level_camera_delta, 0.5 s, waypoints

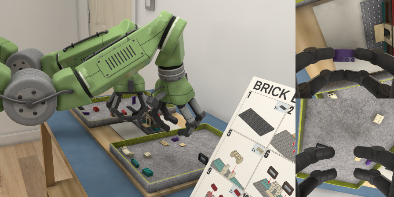R 80 323 753, 15 97 19, -78 0 62, 24, tips 18 -20 130, 18 20 130, -18 20 131, -18 -20 131. L -52 366 923, 0 100 -1, 98 0 20, 25, tips 19 19 132, 18 -21 131, -18 -6 131, -18 6 130. Base. Camera 425, 0 31 95, 100 -1 0

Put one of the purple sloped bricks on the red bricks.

R500500500500500500499t500500500i500500500m500500500r500500500 L530478524500416500485t500493496i500511495m500508495r500492495 B500500500
